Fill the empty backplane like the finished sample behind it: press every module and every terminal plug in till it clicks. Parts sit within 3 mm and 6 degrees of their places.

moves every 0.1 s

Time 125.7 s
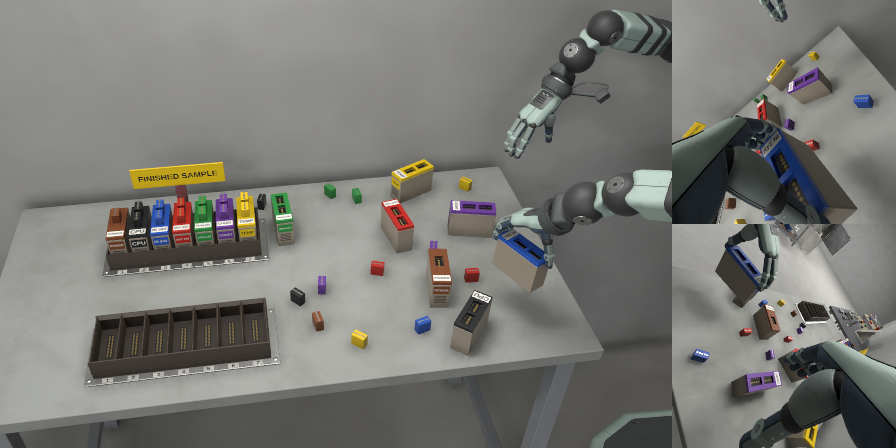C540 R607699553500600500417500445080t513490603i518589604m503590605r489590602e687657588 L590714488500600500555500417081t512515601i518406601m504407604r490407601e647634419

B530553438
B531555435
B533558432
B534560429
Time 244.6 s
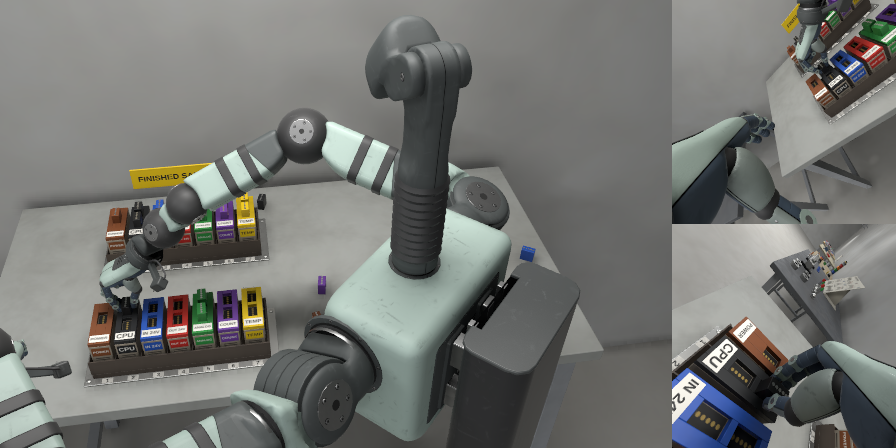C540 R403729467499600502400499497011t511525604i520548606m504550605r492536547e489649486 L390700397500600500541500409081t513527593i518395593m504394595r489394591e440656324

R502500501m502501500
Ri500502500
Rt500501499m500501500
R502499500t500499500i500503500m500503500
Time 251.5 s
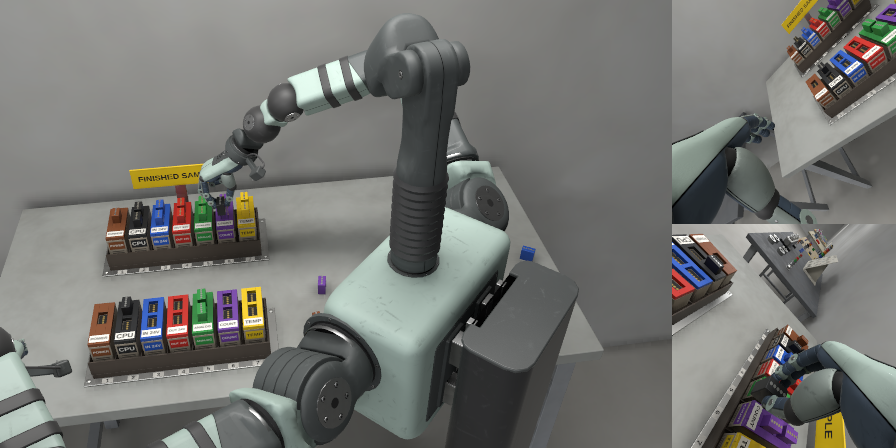C540 R441710516500600501400500501011t512526605i520549606m506551605r491536547e530632519 L390699397500600500540500409081t513527593i518395593m504394595r489394591e440656324

R473502443499496500500
R470502443499496500500
R467502443500496501500e459504474
R465502442500495501500e459507470
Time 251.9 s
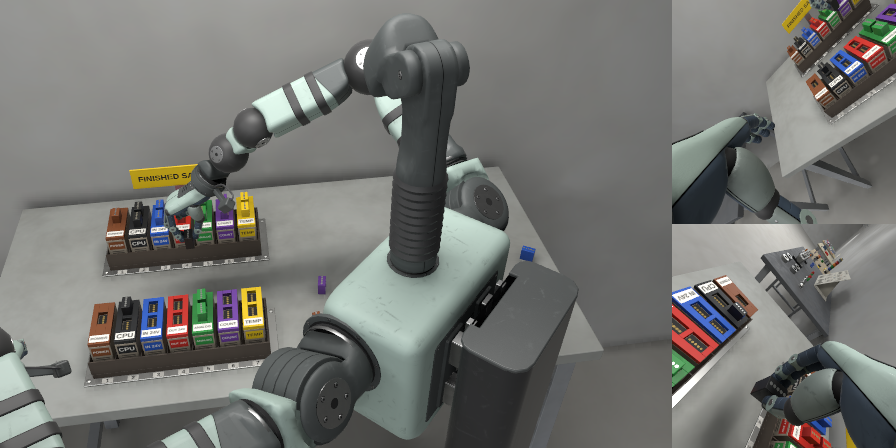C540 R428711492500600500400500495011t512526605i520549606m506551605r491536547e514631509 L390699397500600500540500409081t513527593i518395593m504394595r489394591e440656323

R464501442500495501500e458509465
R462501442500495500500
R464506445499496500500
R467514451499496501500
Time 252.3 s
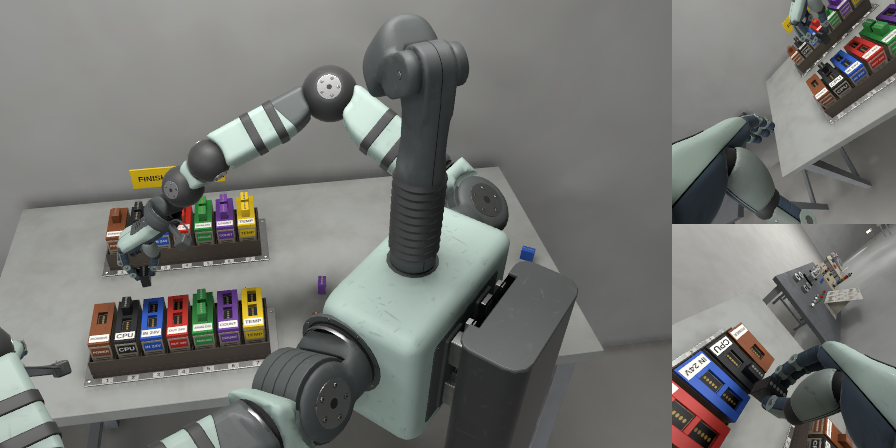C540 R412713468501600500401501488011t512526605i520549606m506551605r491536547e498636492 L390699397500600500540500409081t513527593i518395593m504394595r489394591e440656323

R476522465500497501500t503513497r500501500
R487527481
R496523494
R501511500
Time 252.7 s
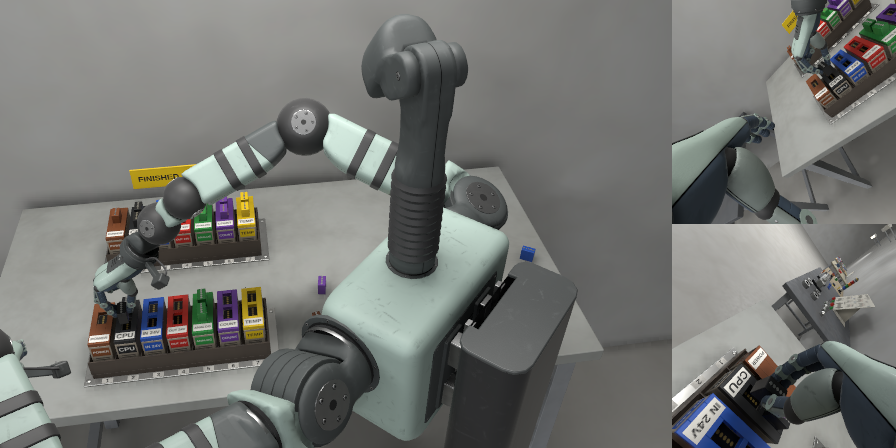C540 R405723458500600500401500485011t513526605i520549606m506551605r491537547e490644484 L390699397500600500540500409081t513527593i518395593m504394595r489394591e440656324

hold
hold
hold
hold
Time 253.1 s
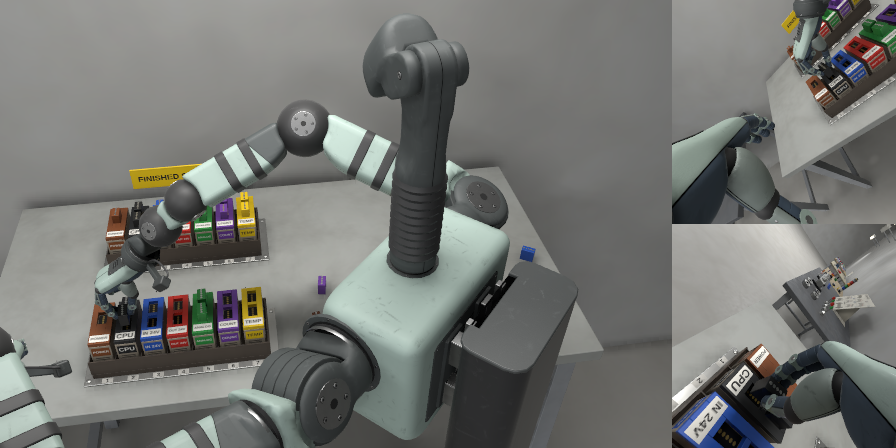C540 R405723458500600500401500485011t513526605i520549606m506551605r491537547e489644484 L390699397500600500540500409081t513527593i518395593m504394595r489394591e440656323

hold
hold
R502499501
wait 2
R502502501500505500500
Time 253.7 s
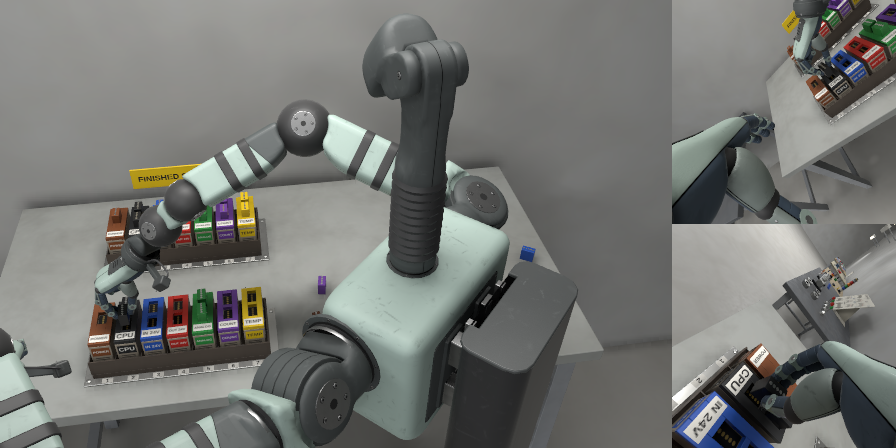C540 R405723458500600500401500486011t513526605i520549606m506551605r491537547e490644484 L390699397500600500540500409081t513527593i518395593m504394595r489394591e440656324

R501504501499509500500
R502507500
R501507500500503501500
R502507501
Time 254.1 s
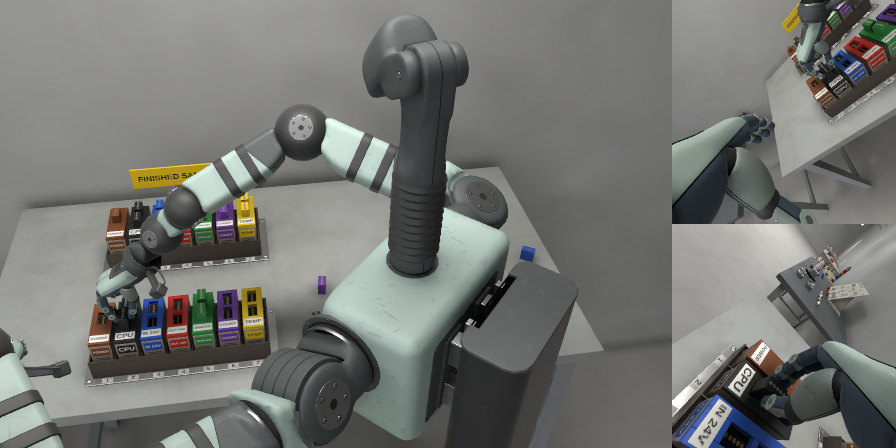C540 R405726458500600500400500494011t513526605i520549606m506551605r491537547e489646483 L390699397500600500540500409081t513527593i518395593m504394595r489394591e440656324

R502505501500500500500
R502504501
hold
hold
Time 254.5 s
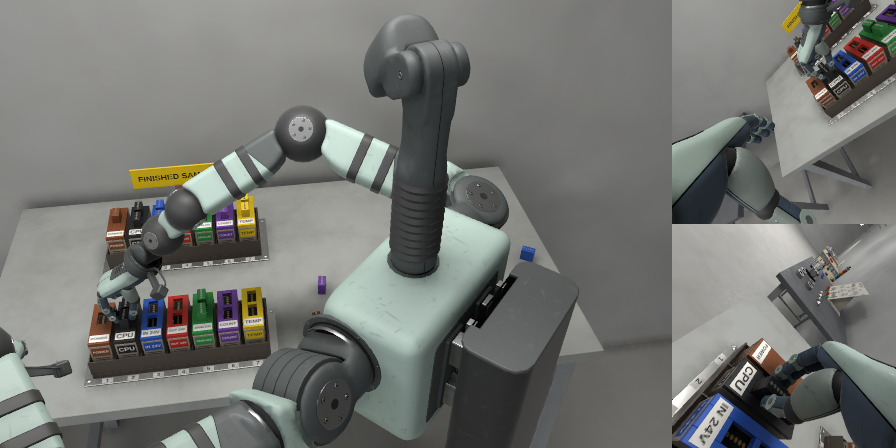C540 R405727459499600499400499494011t513526605i520549606m506551605r491537547e488647483 L390699397500600500540500409081t513527593i518395593m504394595r489394591e440656324

R502503500501500500500t502518493i498490496m499494497
R502505499t504532484i497483492m499487493r501499501
R502507500501500500500t507544470i495475487m498480488
R502510500t508546468i494474486m498479487
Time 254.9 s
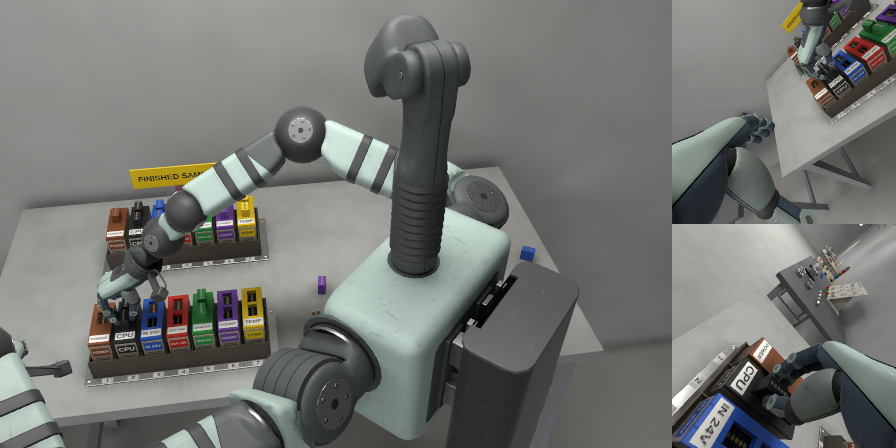C540 R405728459499600500400499494009t512527604i522548605m506550604r492536548e488647483 L390699397500600500540500409081t513527593i518395593m504394595r489394591e440656324

R502514500i492475486
R502517500r500501499
hold
R502514500
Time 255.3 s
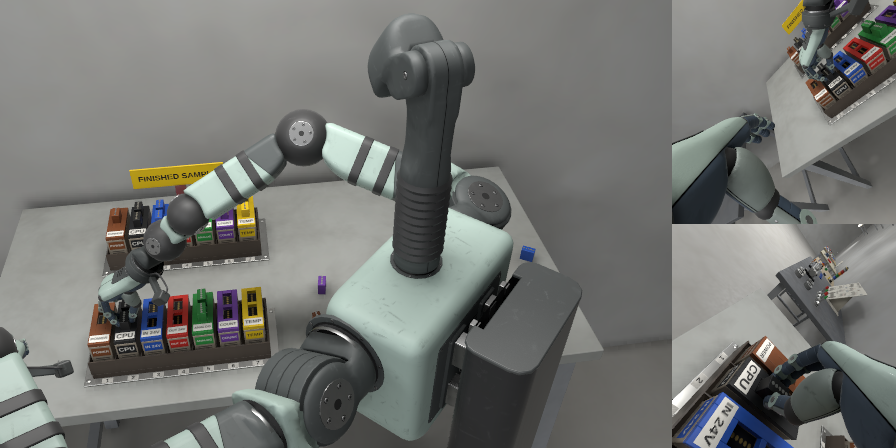C540 R405729458498600500400498494009t511527604i520548605m506550604r492536547e488648483 L391699397500600500540500409081t513527593i518395593m504394595r489394591e440656324

hold
hold
R502507500t504527489i497487495m498489495
R502502501t500501500i500500501m500499500
R501501501t500499500i500501500m501500500
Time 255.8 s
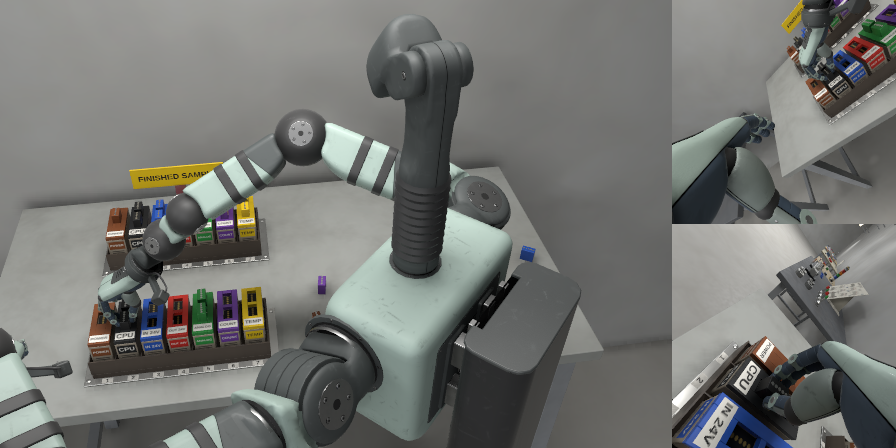C540 R405729458499600501400499494011t511526605i520548606m505550604r492537547e488648483 L390699397500600500540500409081t513527593i518395593m504394595r489394591e440656324

R502501501m501501500
R503500500t500501499i500501499
R503498500i500501500m500501500
Rt500497500i500505500m500505500
